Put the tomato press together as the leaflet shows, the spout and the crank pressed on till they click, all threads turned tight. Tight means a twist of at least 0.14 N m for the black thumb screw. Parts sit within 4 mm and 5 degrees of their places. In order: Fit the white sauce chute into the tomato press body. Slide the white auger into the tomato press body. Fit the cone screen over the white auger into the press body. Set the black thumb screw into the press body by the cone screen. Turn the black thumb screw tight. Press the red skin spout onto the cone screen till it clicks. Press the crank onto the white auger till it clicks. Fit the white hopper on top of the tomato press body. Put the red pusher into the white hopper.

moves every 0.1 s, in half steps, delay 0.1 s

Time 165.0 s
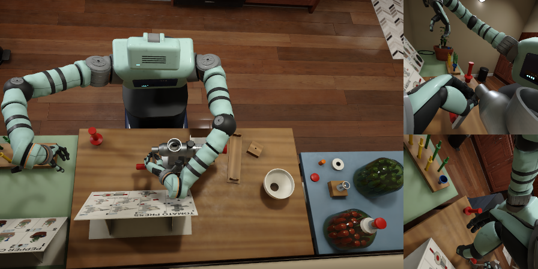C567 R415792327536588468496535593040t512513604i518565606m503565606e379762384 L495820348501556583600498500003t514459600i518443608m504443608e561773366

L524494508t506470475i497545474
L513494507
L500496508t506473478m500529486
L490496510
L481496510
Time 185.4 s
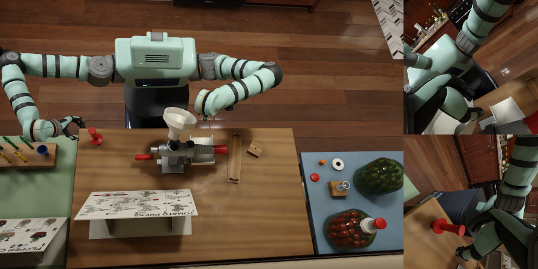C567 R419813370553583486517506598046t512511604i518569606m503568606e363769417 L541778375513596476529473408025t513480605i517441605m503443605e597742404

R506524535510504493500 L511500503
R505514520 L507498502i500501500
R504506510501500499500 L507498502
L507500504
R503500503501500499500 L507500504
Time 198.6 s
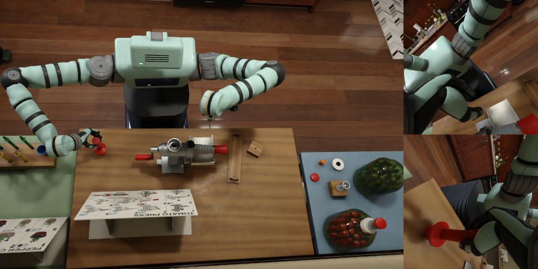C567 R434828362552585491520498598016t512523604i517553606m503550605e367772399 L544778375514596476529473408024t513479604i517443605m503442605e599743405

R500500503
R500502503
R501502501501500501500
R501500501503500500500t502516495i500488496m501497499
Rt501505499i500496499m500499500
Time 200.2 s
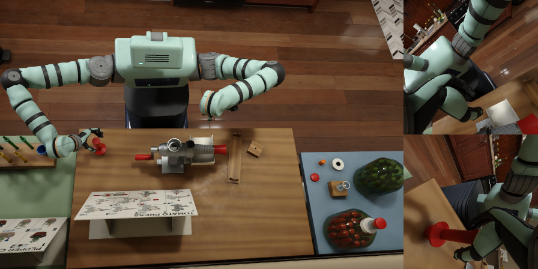C567 R433830362552585492520497598055t513505605i517572605m503572605e367773398 L544778375514596476529473408024t513479604i517443605m503442605e599743405

hold
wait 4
R490478504
R479458507
R472446508
R470442506
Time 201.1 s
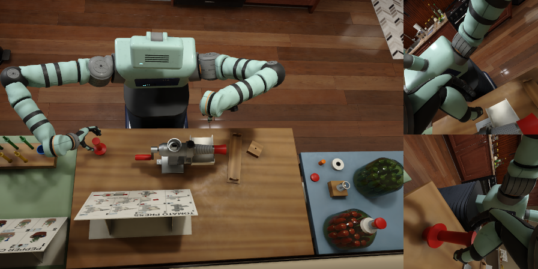C567 R430824363552585492520497598057t512505605i518574605m504574605e365771403 L544778375514596476529473408024t513479604i517443605m503442605e599743405

R474434505
R480428505
R489438505
R496452504
R499470501
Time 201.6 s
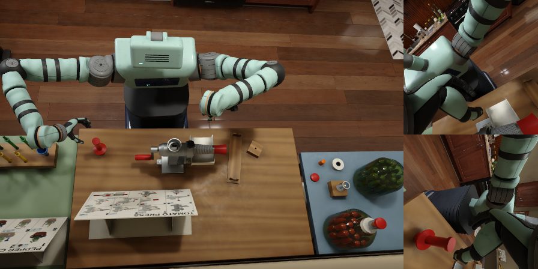C567 R424808364552585492520498598057t512505605i518574605m504574605e365769407 L544778375514596476529473408024t513479604i517443605m503442605e599743405

R501486501
R501492501
R500492503
R500492503
hold
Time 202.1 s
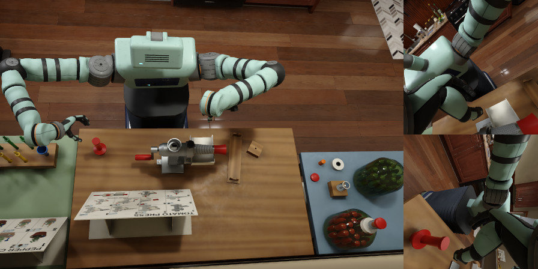C567 R424804364552585492520497598057t512505605i518574605m504574605e365769407 L544778375514596476529473408024t513479604i517443605m503442605e599743405

R501494501
R501496501
hold
hold
hold
B495500500
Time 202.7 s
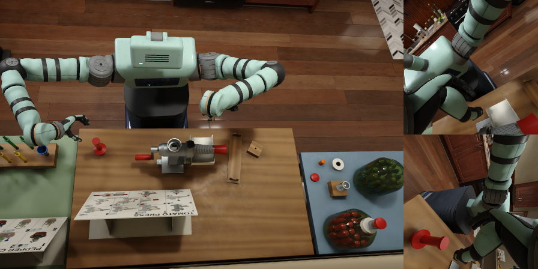C567 R424804364552585492520497598057t512505605i518574605m504574605e365769407 L544778375514596476529473408024t513479604i517443605m503442605e599743405

B487500500
B477500500
B468500500
B460500500
B453500500
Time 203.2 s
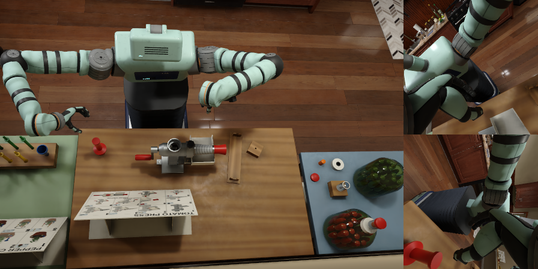C567 R423804375552585492520497598057t512505605i518574605m504574605e364769417 L542778387514596476529473408024t513479604i517443605m503442605e598743415

B446500500
B441500500
B438500500
B434500500
B433500500
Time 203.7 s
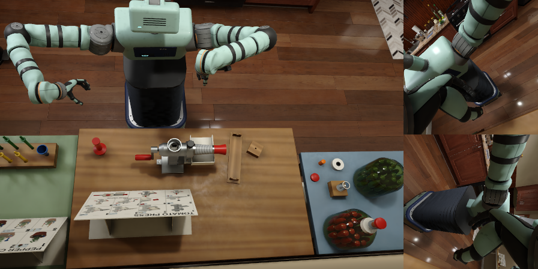C567 R419804407552585492520497598057t512505605i518574605m504574605e360769447 L539778419514596476529473408024t513479604i517443605m503442605e594743445

B433500500
B434500501
B436500501
B441500500
B446500500
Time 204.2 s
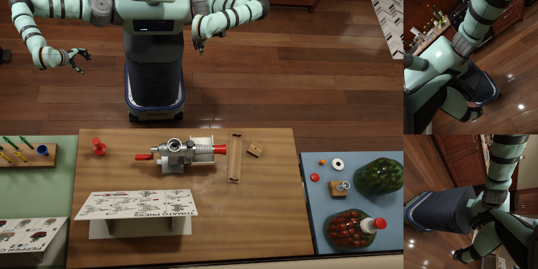C567 R415803443552585492520497598057t512505605i518574605m504574605e357769483 L535778455514596476529473408024t513479604i517443605m503442605e590743482

B452500500
B459500500
B467500500
B475500500
B485500500
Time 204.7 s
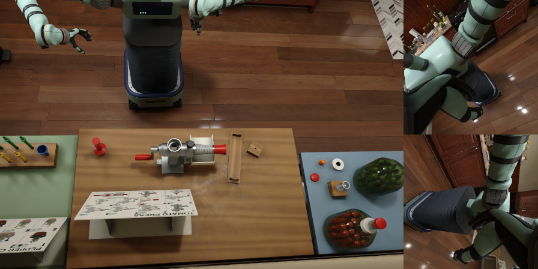C567 R413803467552585492520497598057t512505605i518574605m504574605e354769508 L532778478514596476529473408024t513479604i517443605m503442605e588743506

hold
hold
hold
hold
hold
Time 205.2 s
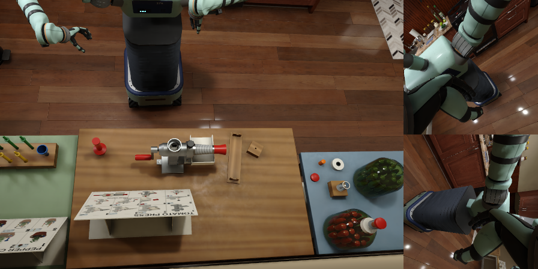C567 R413804468552585492520497598057t512505605i518574605m504574605e353769512 L532779480514596476529473408024t513479604i517443605m503442605e587743510

hold
hold
hold
L515508505494496503500
L531520512489490505500
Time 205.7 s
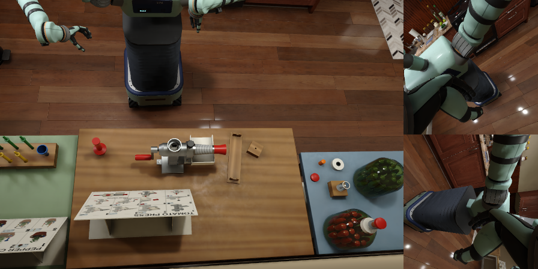C567 R412804468552585492520497598057t512505605i518574605m504574605e353769512 L532779480514596475530472409024t513479604i517443605m503442605e587743510

L546530519484484510500
L558536522480482511500
L562540521480480511500
L560542520480478511500
L556540518480480511500
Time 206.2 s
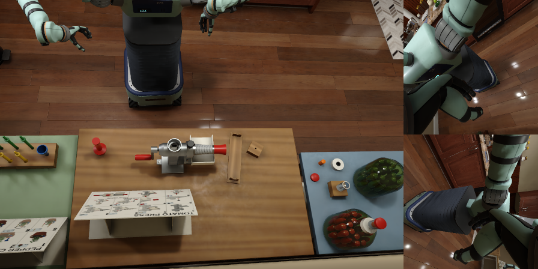C567 R413803469552585492520497598057t512505605i518574605m504574605e353769512 L546789484510592461547461421024t513479604i517443605m503442605e602753525

L551534518483484508500
L539526515487486507500
L529518510489490505500
L518512507494494503500
L510506504497496500500
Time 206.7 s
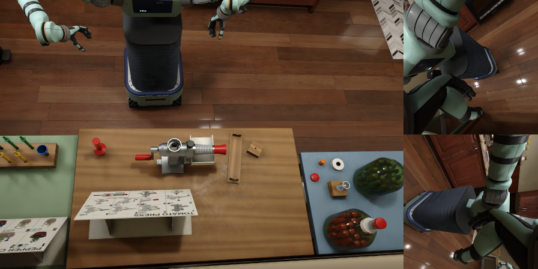C567 R413803469552585492520497598057t512505605i518574605m504574605e353769512 L558797488509586450560455434024t513479604i517443605m503442605e610767545

L506500503
L503498503499498501500
hold
L500498503
hold
hold
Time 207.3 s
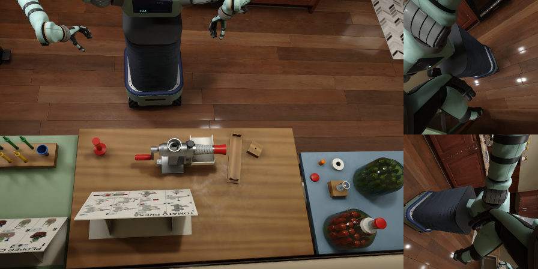C567 R413804469552585492520497598057t512505605i518574605m504574605e353769512 L559798488510586449562455436024t513479604i517443605m503442605e611768547

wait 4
R500502503 L499502501
R500516500e500522492 L499516499e499516490
R500534497503500500500e500544489 L500534497503500500500e500538486
R501546496e500554489 L501548496e502552487
R501552496e502550493 L500552497e499550496
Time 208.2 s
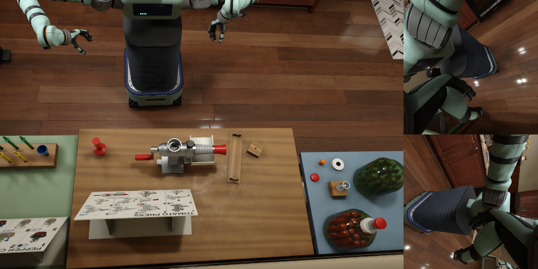C567 R413811468551585493520496598057t512505605i518574605m504574605e353776510 L559806487510586450562456435024t513479604i517443605m503442605e611775545

R500544503e503544497 L500544503e499546499
R500534506e504538499 L500534506e499546496
R500534506e506536497 L501534504e497544494
R500532503e507534499 L501534501e494540497
R500532503e510530502 L500532503e492538500
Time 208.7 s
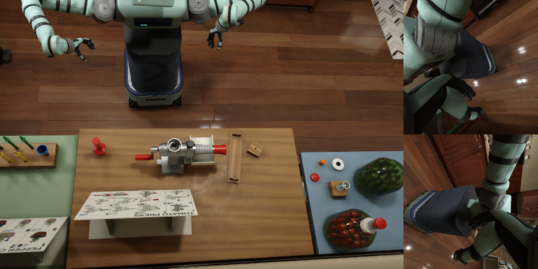C567 R413823468551585493520496598057t512505605i518574605m504574605e354786511 L559818487510586450562455435024t513479604i517443605m503442605e610787546

R500532506e513524504 L499532504e489534508
R500524506e518516507 L500526506e483528514
R500510508497500500500e521508510 L500510508497500500500e478518518
R501496507e513500507 L500496508e484500515
Le493492504
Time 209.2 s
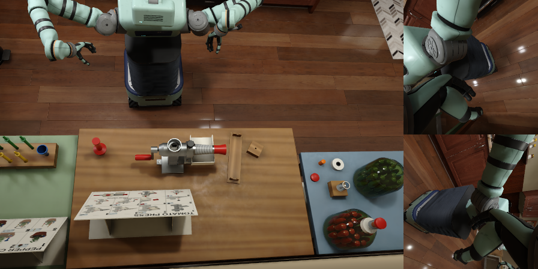C567 R413829468551586492520497598057t512505605i518574605m504574605e359789514 L559823487510586449561454436024t513479604i517443605m503442605e606794550

R499498504
hold
hold
R500500500
R506502497501498496500
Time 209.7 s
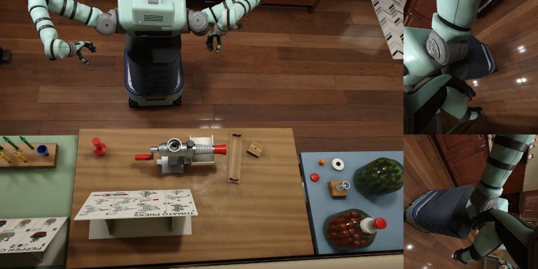C567 R413829469551585492520497598057t512505605i518574605m504574605e359789515 L559823488510586449562454436024t513479604i517443605m503442605e605793551

R516510490504496487500
R526522481506496477500
R536532474511496468500
R547540468514496459500
R557546464518500452500
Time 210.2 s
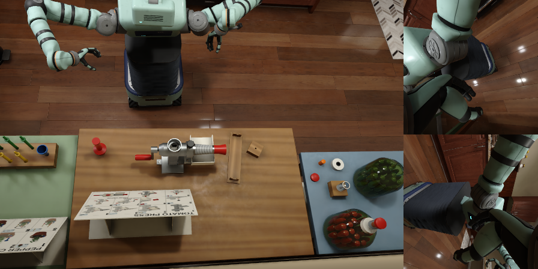C567 R420834464568573500515487598057t512505605i518574605m504574605e357795506 L559823488510586449562454436024t513479604i517443605m503442605e605793551

R566550462522506445500e490600423
R570550460527514433500e494626431
R559542452531526414500e501648449
R527532427529546392500e505666482
R471544395524580380500e510674519
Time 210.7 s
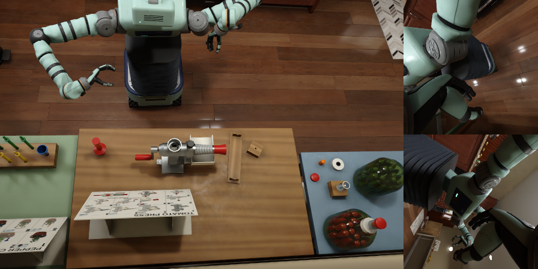C567 R438845451599514500507455589057t512505605i518574605m504574605e355825488 L559823488510586449562455436024t513479604i517443605m503442605e605793551

R408608375513618404500e514670558
R362706388506642463500e520650587 L500498503
R341772442508638523500e522618601
R334790509516618557500e525588604
R336776569524596571500e526566602
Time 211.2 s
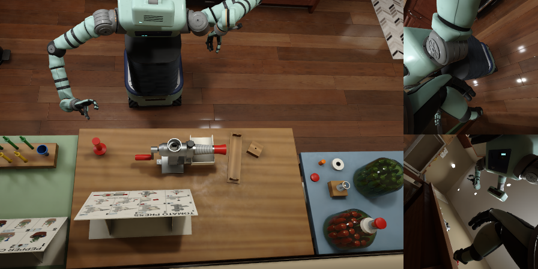C567 R406893424542478412569444547057t513505605i517574605m504574605e359866504 L558823488510585449562454436024t513479604i517443605m503442605e605793552

R349742614528576573500e525550598
R369702640531558570500
R393656642531542561500
R418608623526528547500
R447566589519518531500
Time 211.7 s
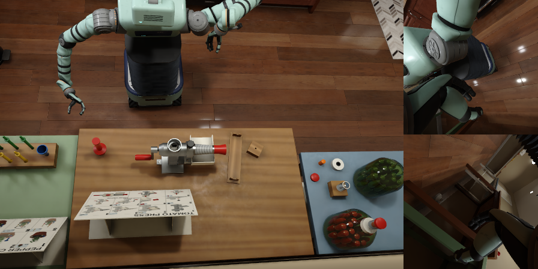C567 R367953458487513402599500487057t513505605i517574605m504574605e366880532 L559823488510585449562454436024t513479604i517443605m503442605e605793551

R472530546510508516500
hold
R499498501501502501500
hold
hold
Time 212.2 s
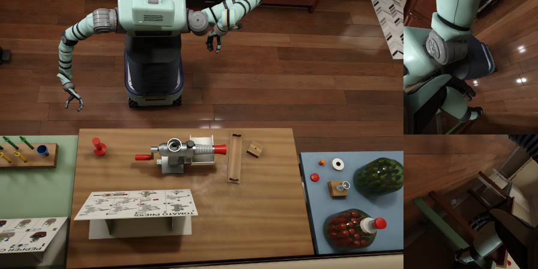C567 R363957464482516403598507483057t513505605i517574605m504574605e367880534 L559823488510586449561455436024t513479604i517443605m503442605e605793551

Li500499501
Lt500506501i500492502m500496501
Lt500517502i501481502m500485502
Lt500526500i500474499m500475501
Lt500526498i500476497m500473499
Lm500481498
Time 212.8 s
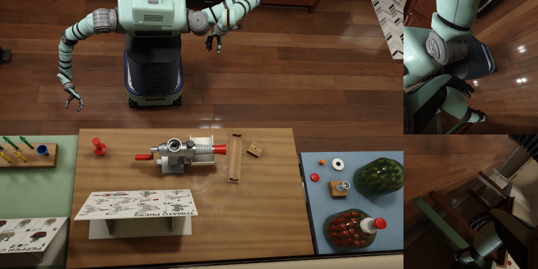C567 R363957464482516403598507483057t513505605i517574605m504574605e367880535 L559823488510586449561454436063t513498606i518421607m503424607e605793551

hold
hold
hold
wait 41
L499498501
L487502493501502510500
